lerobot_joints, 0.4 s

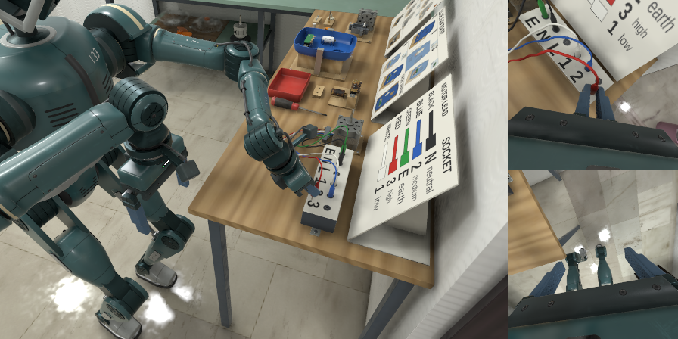R joints 106 37 -86 106 -73 99 -109, 412 -128 242, 0 0 -100, 0 -100 0, 110. L joints 85 17 -90 76 50 -93 104, 619 134 117, 47 37 -80, 70 -72 7, 12. Torso joints 346. Base. Camera 725 -427 730, -29 64 -71, 90 43 1
{"right_j1.pos": 106.4, "right_j2.pos": 37.2, "right_j3.pos": -86.1, "right_j4.pos": 106.5, "right_j5.pos": -73.4, "right_j6.pos": 99.4, "right_j7.pos": -108.9, "right_grip.pos": 100, "left_j1.pos": 85.4, "left_j2.pos": 17.5, "left_j3.pos": -89.8, "left_j4.pos": 76.4, "left_j5.pos": 49.7, "left_j6.pos": -92.9, "left_j7.pos": 104.3, "left_grip.pos": 11, "t1.pos": 346.2, "forward.pos": 0.0, "left.pos": 0.0, "turn_left.pos": 0.0}

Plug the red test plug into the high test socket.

{"right_j1.pos": 106.6, "right_j2.pos": 37.2, "right_j3.pos": -85.9, "right_j4.pos": 106.4, "right_j5.pos": -73.1, "right_j6.pos": 99.6, "right_j7.pos": -108.9, "right_grip.pos": 100, "left_j1.pos": 85.8, "left_j2.pos": 14.0, "left_j3.pos": -96.4, "left_j4.pos": 70.5, "left_j5.pos": 41.6, "left_j6.pos": -88.1, "left_j7.pos": 99.6, "left_grip.pos": 0, "t1.pos": 343.9, "forward.pos": 0.0, "left.pos": 0.0, "turn_left.pos": 0.0}
